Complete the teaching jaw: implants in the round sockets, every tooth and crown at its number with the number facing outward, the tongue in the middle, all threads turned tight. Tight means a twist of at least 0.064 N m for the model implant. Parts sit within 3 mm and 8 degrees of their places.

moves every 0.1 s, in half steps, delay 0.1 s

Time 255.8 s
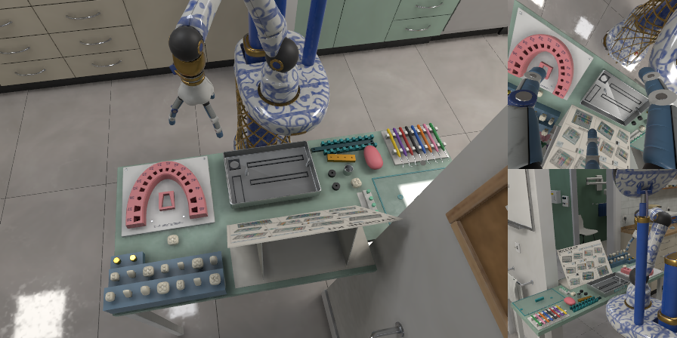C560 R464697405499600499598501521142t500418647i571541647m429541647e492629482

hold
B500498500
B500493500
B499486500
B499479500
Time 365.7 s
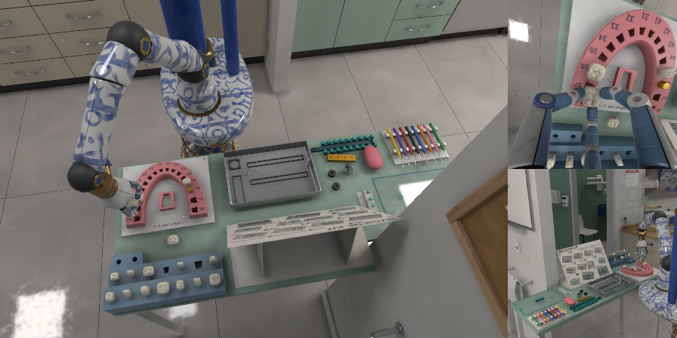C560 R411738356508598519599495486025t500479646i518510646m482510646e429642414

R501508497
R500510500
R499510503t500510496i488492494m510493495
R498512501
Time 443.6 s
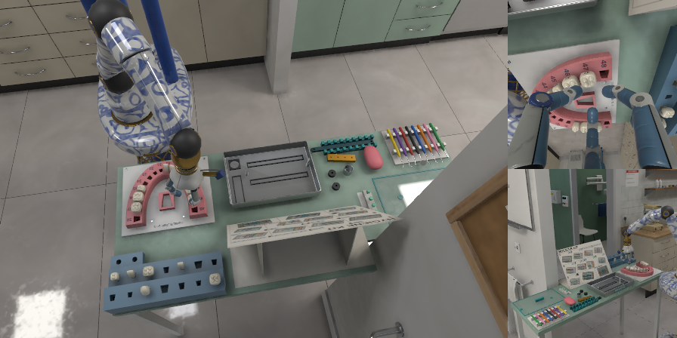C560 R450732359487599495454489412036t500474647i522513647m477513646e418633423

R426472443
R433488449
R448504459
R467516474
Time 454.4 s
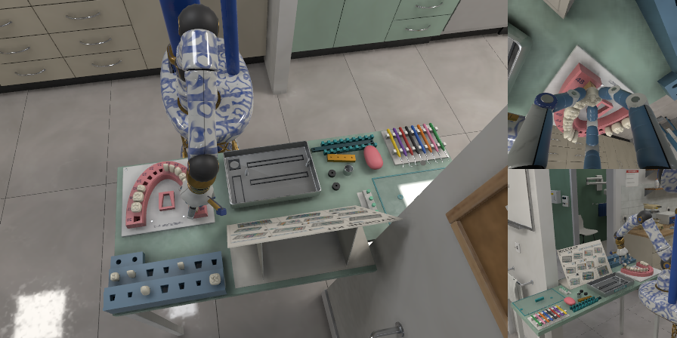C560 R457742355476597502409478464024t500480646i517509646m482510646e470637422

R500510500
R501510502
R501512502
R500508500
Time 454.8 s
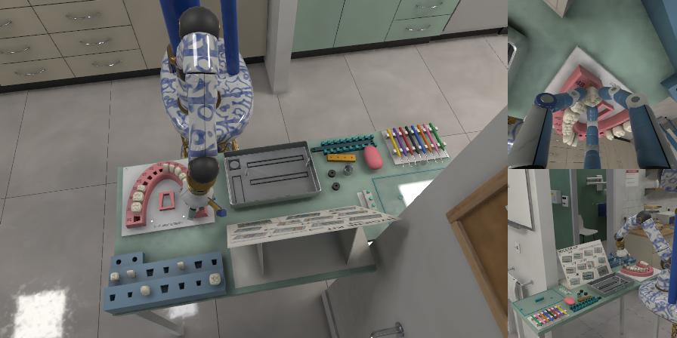C560 R457745355476597502409478464024t500480646i517509646m482510646e470637421

hold
R502500499
hold
hold
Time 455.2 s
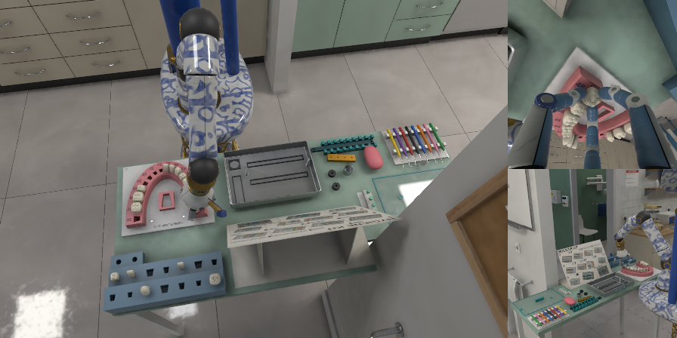C560 R457745355476597502409478464024t500480646i517509646m482510646e470638420

R500500500t500504498i496497498m504497498
Rt500501500i499500500m501500500
Rt500499500i501500500m499500500
Rt500498500i501501500m499501500
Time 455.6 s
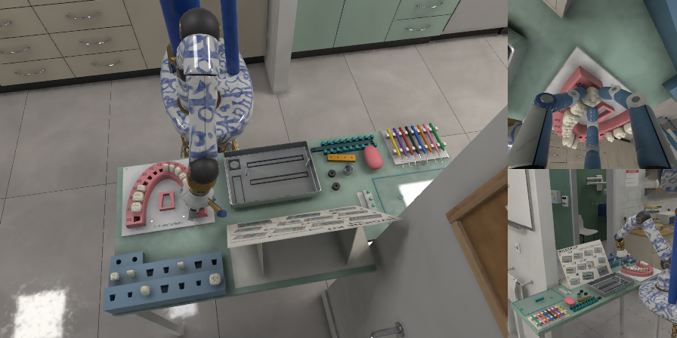C560 R457745355476597502409478464026t500479647i518510647m481511646e470638420

Rt500498500i502501500m498501500
Rt500498500
Rt500498500i502501500
Ri501501500
R500496500t500499500i501501500
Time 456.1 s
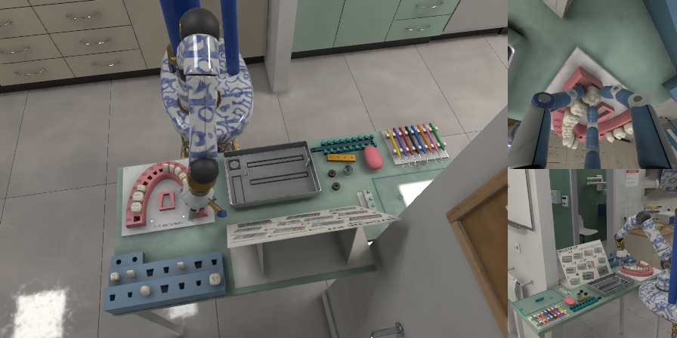C560 R457745355476597502409478464031t500476647i520511646m480512646e470637420

R500488500
R500478500m499500500
R500468500
R498470501
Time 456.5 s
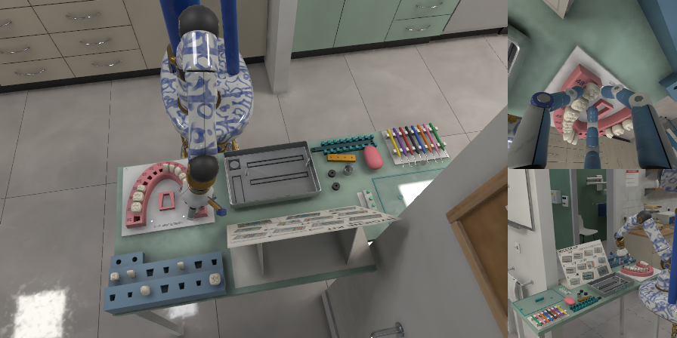C560 R457741355476597502409478464032t500476647i521512647m479512646e470636422

hold
R500496500
hold
hold
R497498490501488497500t500505500i496498500m504498500
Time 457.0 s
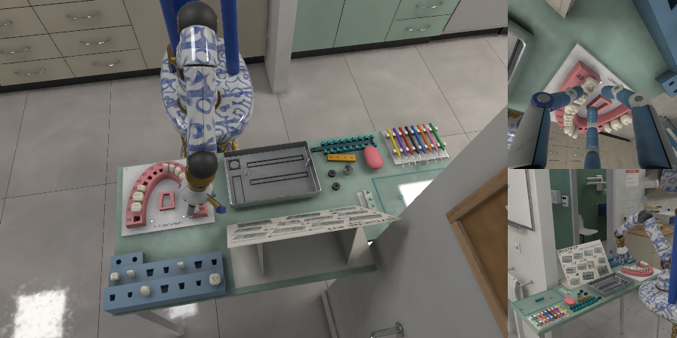C560 R457739355476597502409478464033t500476647i521512647m479512646e469635423

R495496478504474495500
R494492467508456494500m504498500
R493490461509440491500t500503499i496498499m504498499
R491490455511424490500t500501500i499499500m501499500
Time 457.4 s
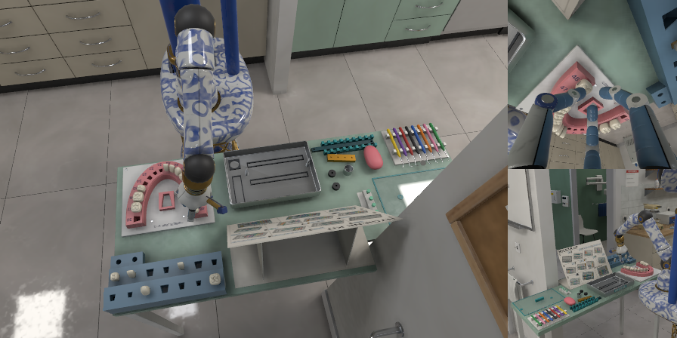C560 R456737349479598500421483441024t500481647i517510647m483510646e466637420

R491490451510410488500t500499500
R490488449508402489500t500499500
R490488454506402490500
R491490455503402492500
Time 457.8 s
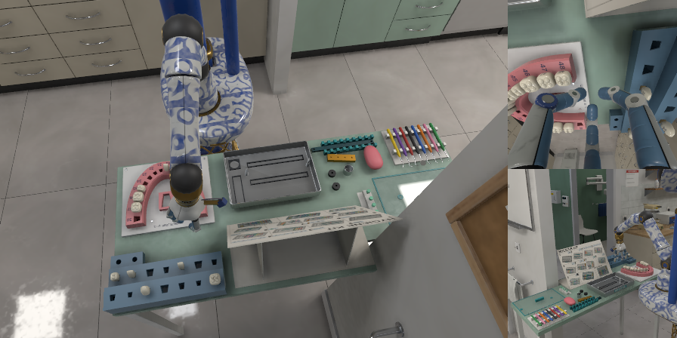C560 R454735339487599497476493403022t500481646i517509647m483509646e458639414

R491490455500400491500
R491490455499400494500
R491490455497402495500
R493490454494402496500
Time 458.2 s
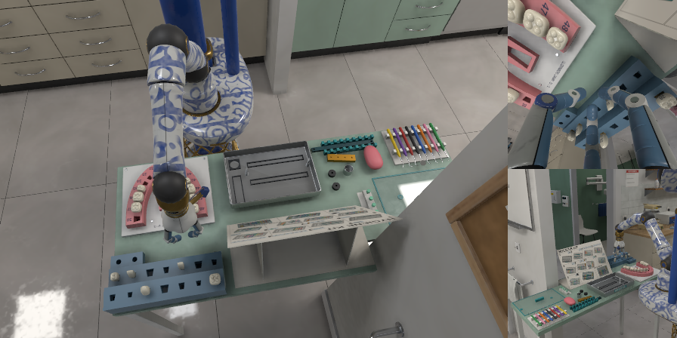C560 R453733329496600492548494413022t500481646i517509647m483509646e450643409

R492490453492402497500
R491490451490400498500
R491494451488404499500
R493508459487418500500
